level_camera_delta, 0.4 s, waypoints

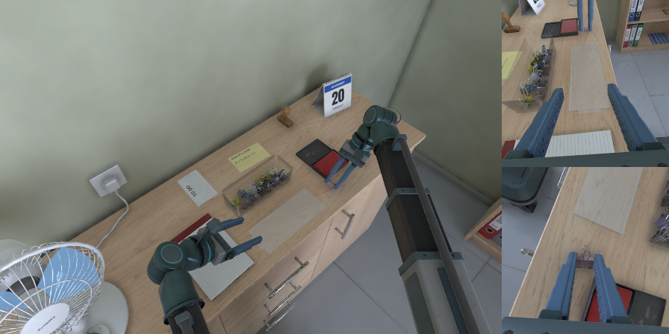R 235 822 576, -41 88 -25, -79 -21 57, 22. L -24 737 371, 65 52 55, 64 0 -77, 60. Camera 858, -2 79 61, 100 2 0

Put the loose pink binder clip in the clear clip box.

R476465499486516525490 L500500500
